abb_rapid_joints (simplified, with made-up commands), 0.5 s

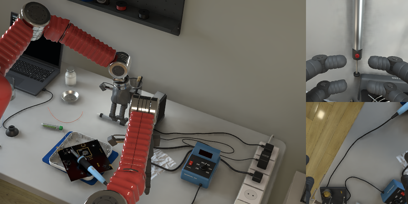R joints 113 5 -86 79 99 -96 -15, 540 63 236, 0 0 -100, 0 100 0, 126, tips 18 -74 147, 18 74 147, -18 74 147, -18 -74 147. L joints -48 114 35 90 106 -55 -108, 550 494 43, 12 -7 -99, 53 85 0, 25, tips 18 21 130, 18 -21 131, -18 -20 131, -18 21 130. Torso joints 235. Camera 360 -904 1351, 15 74 -65, 99 -13 9
T_ROB_R: MoveAbsJ [113.4,5.0,-86.2,79.4,99.2,-96.4,-14.7], v10, fine, tool0;
T_ROB_R: g_MoveTo 126.1;
T_ROB_R: Set_thumb [18.4,-73.8,146.7];
T_ROB_R: Set_index [18.4,73.6,146.7];
T_ROB_R: Set_middle [-18.4,73.6,146.7];
T_ROB_R: Set_ring [-18.4,-73.6,146.7];
T_ROB_L: MoveAbsJ [-47.7,114.1,34.8,89.8,105.7,-54.8,-108.1], v10, fine, tool0;
T_ROB_L: g_MoveTo 25.1;
T_ROB_L: Set_thumb [18.4,20.5,130.4];
T_ROB_L: Set_index [18.4,-20.6,130.8];
T_ROB_L: Set_middle [-18.4,-20.5,130.7];
T_ROB_L: Set_ring [-18.4,20.8,130.4];
Set_torso [235.3];

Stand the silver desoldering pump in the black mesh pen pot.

T_ROB_L: MoveAbsJ [-53.6,115.8,35.0,87.6,106.8,-49.4,-109.2], v80, fine, tool0;
T_ROB_L: g_MoveTo 18.9;
T_ROB_L: Set_thumb [18.4,16.0,130.4];
T_ROB_L: Set_index [18.4,-17.1,130.8];
T_ROB_L: Set_middle [-18.4,-17.0,130.7];
T_ROB_L: Set_ring [-18.4,17.8,130.4];
